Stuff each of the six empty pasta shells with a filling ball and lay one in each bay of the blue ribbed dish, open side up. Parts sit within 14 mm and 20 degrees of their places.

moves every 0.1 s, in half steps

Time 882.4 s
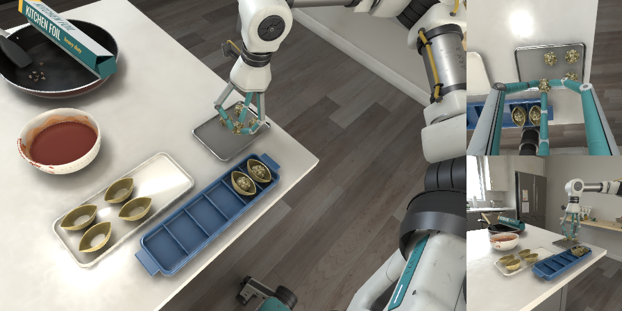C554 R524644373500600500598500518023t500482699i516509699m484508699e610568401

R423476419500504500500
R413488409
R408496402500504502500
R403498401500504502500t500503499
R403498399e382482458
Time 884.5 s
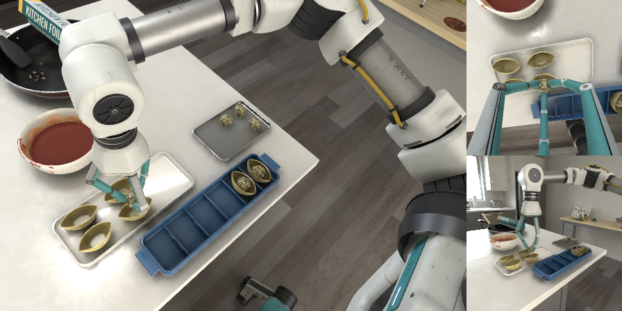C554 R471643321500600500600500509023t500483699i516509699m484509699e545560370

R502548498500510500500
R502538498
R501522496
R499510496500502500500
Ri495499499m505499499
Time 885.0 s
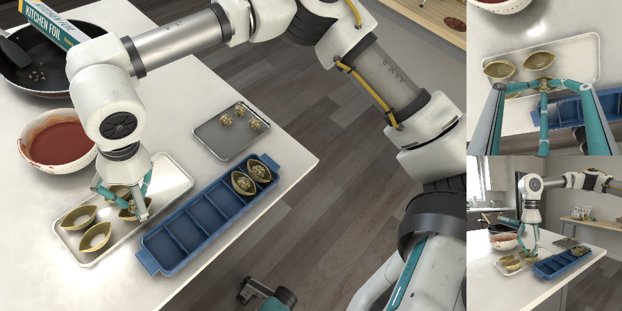C554 R471650320500600500600500504023t500483699i516509699m484509699e544563371

hold
hold
Rt500502499i496498499m503499499
Rt500501500i499499500m501499500
Rt500499500i501500500m499500500
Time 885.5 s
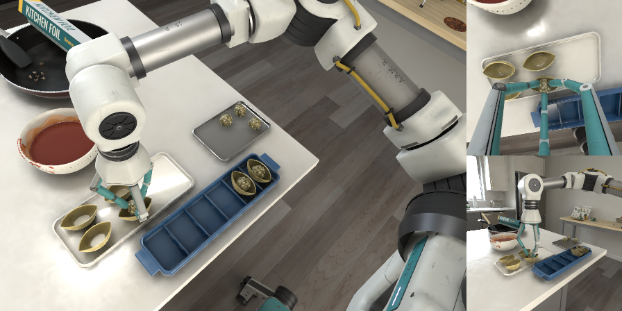C554 R471650320500600500600500504023t500483699i516509699m484509699e544564371

Rt500498500i501501500
Rt500497500i502501500m498501500
Rt500492500i506504500m494504500
Rt500487501i511506500m489506500
Rt500485501i513507500m486508500
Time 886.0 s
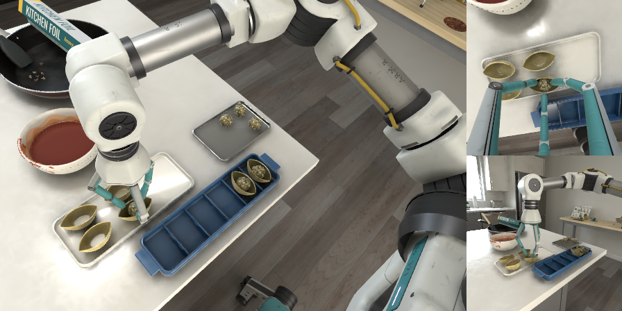C554 R471650320500600500600500504039t500474699i522513699m478513699e544564371

hold
Rt500495500i505503500
hold
hold
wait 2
R498512500500492500500t500505500i496498500m504498500
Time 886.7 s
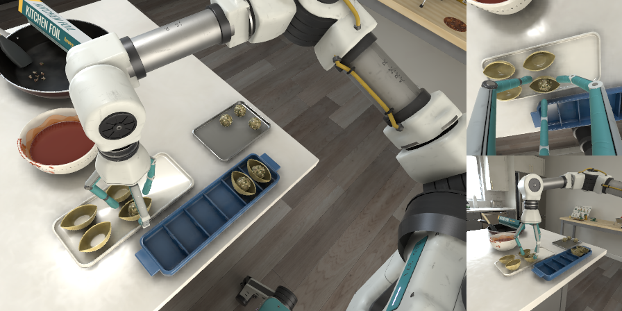C554 R471650320500600500600500504061t500464700i532518699m468518699e544564371

R494524503500486500500
R495524505t500505500i496498500m504498500
R496514503500492500500t500505500i496497500m504498500
Rt500505500i496497500m504498500
Rt500505500i496497500m504498500
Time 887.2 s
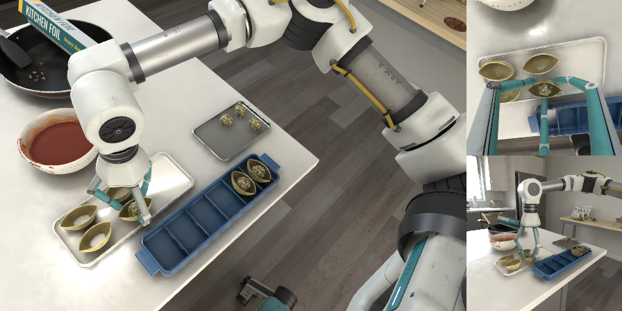C554 R471654321500600500599500511047t500471700i526515700m473516699e543566372

R501498496t500502500i498499500m501499500
Rt500505498i493497498m507496498
R501494496t500506498i492496498m508495498
R501486496502502500500t500507498i491496498m509494498
R500472498502508500500
R502458498500516500500m509494498
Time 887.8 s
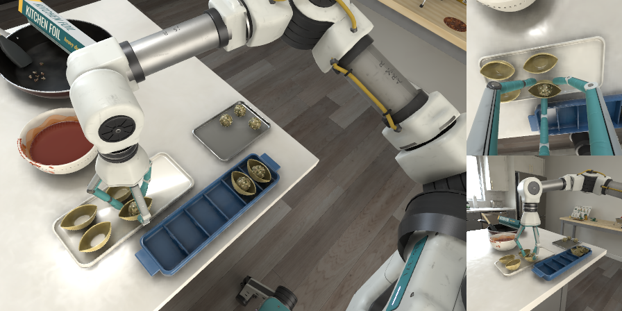C554 R471652321500600500600500509044t500473699i524514699m474515699e543565371

R510448500500528500500m509495498
R521446502500538500500
R538454505500546500500
R552464506500550500500
R567478509500550500500e553466530
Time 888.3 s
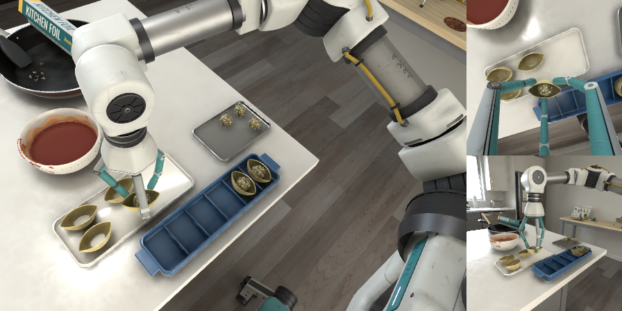C554 R475643322500600500599500484044t500474699i524514699m474515699e548559373

R576488512500550498500
R580494513500550498500
R582498513500552498500
R582498515500552498500
R584498512500550500500
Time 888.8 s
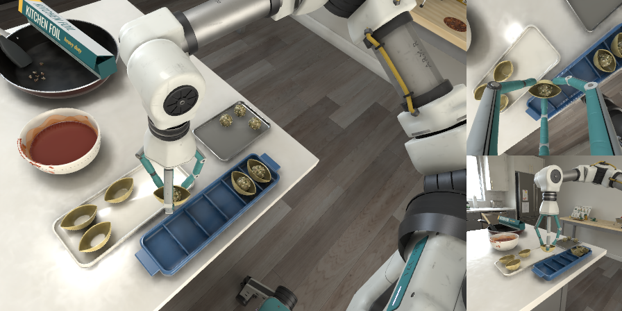C554 R491642326500600500586500449044t500474699i524514699m474515699e560553380

R584498512500550500500
R584500512500550498500
R582500513500550498500
R580502513500550498500e567482522
R576504512502550498500t500505499i492498498
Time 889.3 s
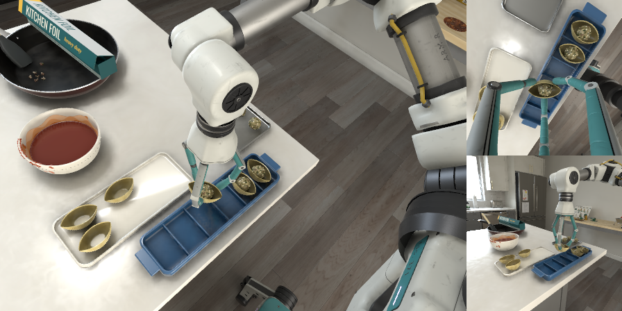C554 R508642329500600500563500423044t500474699i524514699m474515699e574549386

R567508509502550498500
R554508506500546498500
R540510505500540500500
R523506502500528500500
hold
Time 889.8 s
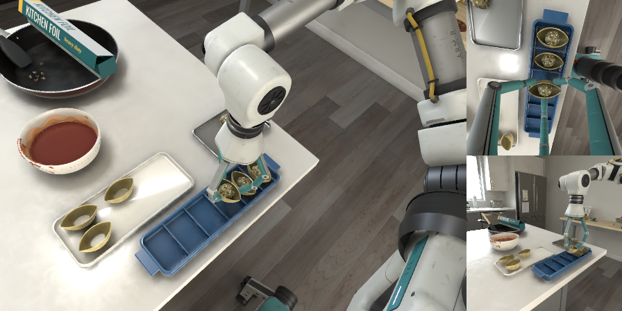C554 R519644331500600500537500407044t500474699i524515699m474515699e583546388

hold
hold
hold
R502518498500510500500
R502536500500520500500
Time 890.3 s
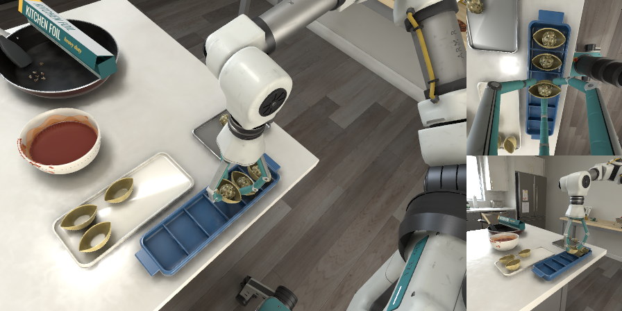C554 R520646331500600500532500405044t500474699i524515699m474515699e583546388

R502546500500520500500
R502542500
R502530498
R499520496
hold
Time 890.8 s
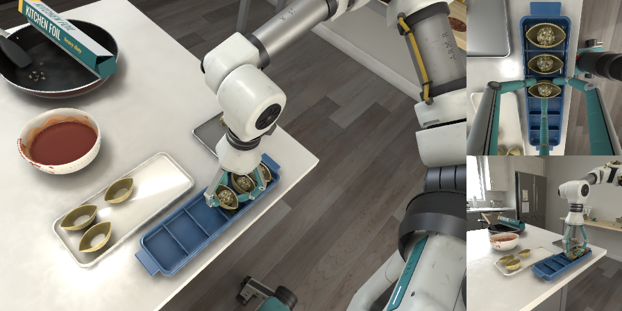C554 R520653331500600500525500403044t500474699i524515699m474515699e580549388

R501504496
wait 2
R500498498
R500498498i492497498m510496497
Rt500502500i496498499m505498499
R500498498502502500500t500499500i499500500m500499500
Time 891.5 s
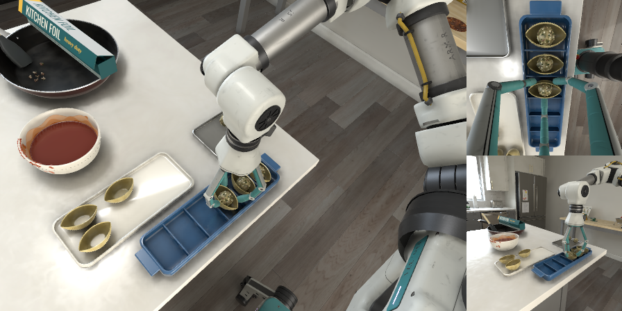C554 R520653331500600500525500403044t500473699i524514699m474516699e580549388

Ri501501500m499500500
R499496496t500498500i501501500m499501500
R501492496500500500500t500498500i502501500m499501500
R502486498t500497500i502502500m498501500
R502474498t500496500i503502500m497501500
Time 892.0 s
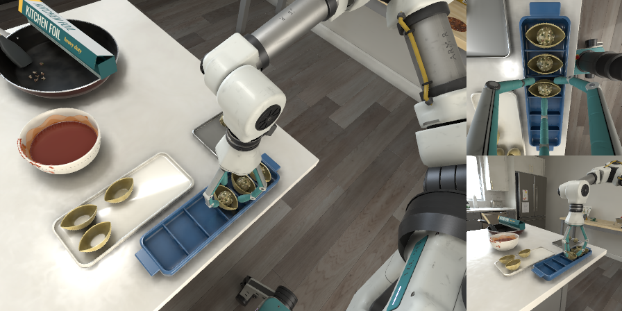C554 R520652331500600500524500403051t500469699i527516699m471517700e580549388

R502460498t500496500i503501500m499501500
R499458504
R500466518500498500500
R500478543e540504515
R499486569
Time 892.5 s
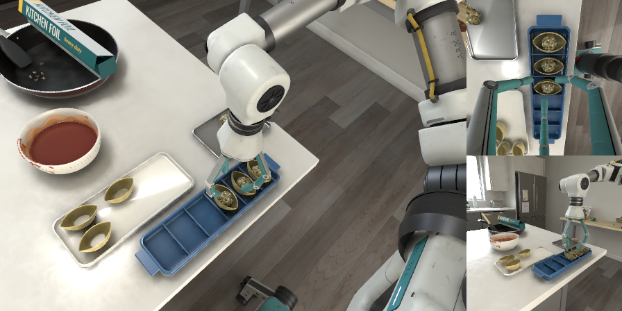C554 R520646336500600500525500403055t500466699i529517699m470518700e584548389

R498490592
R499494610500498500500
R499498622
R500498628502498500500
R498500629502498500500e555530522
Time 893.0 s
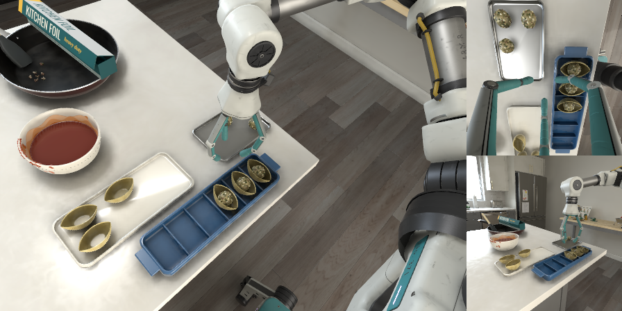C554 R519645360500600499526499403055t500466699i529517699m470518700e597553395

R498502629
R497504623502498500500
R500510614
R500514596
R500514573
